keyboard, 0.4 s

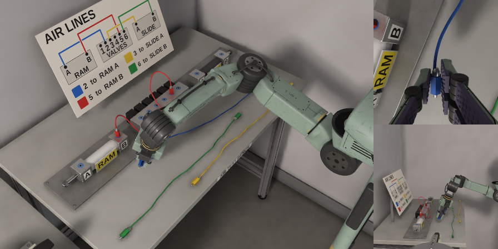R -131 981 798, -25 91 33, 92 33 -23, 13. Base. Camera 1879, 0 72 69, 100 0 0

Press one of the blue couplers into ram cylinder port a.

> a60 r33 i18 q15 j5 x13
